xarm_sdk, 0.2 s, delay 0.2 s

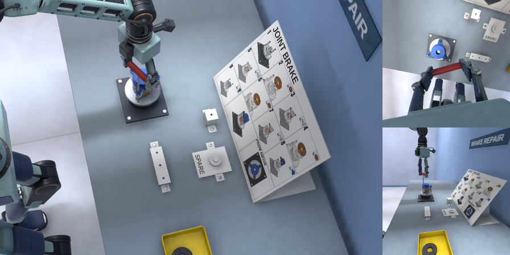R 466 138 1039, 1 0 -100, 48 -88 0, 78. Base. Camera 278 -641 2384, 19 39 -90, 96 -25 9
arm.set_servo_cartesian([466.2, 137.8, 1038.9, 179.7, -0.5, 28.4])
arm.set_gripper_position(481)
base.move(0.0, 0.0, 0.0)

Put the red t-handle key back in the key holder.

arm.set_servo_cartesian([493.5, 125.8, 1073.7, 179.6, -0.5, 55.0])
arm.set_gripper_position(418)
base.move(0.1, 0.0, 0.0)
